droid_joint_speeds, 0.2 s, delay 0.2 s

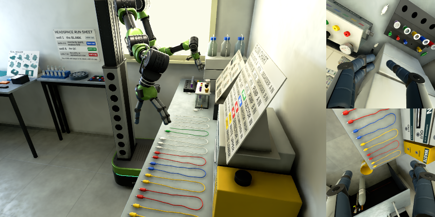R joints 65 58 40 -25 -108 -46, 341 -879 322, 17 -27 -95, 91 -33 26, 126, tips 0 -75 146, 12 74 147, -12 74 147. L joints -15 9 101 -38 -111 -64, 554 160 216, 34 -5 -94, -28 95 -15, 25, tips 0 22 145, 12 -20 147, -12 -20 147. Torso joints 825. Base. Camera 499 -1583 757, -13 87 -47, 99 13 -3

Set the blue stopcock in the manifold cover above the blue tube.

[0.01, -0.01, 0.03, 0.00, -0.01, -0.01, 0.00, 0.000, 0.000, 0.000, 0.000, 0.000, 0.000, 0.000, 0.000, 0.000, 0.40, -0.13, -0.40, 0.40, 0.88, -0.54, 0.80, 0.000, 0.000, 0.000, 0.000, 0.000, 0.000, 0.000, 0.000, 0.000, 0.000, 0.000, 0.000, 0.00]
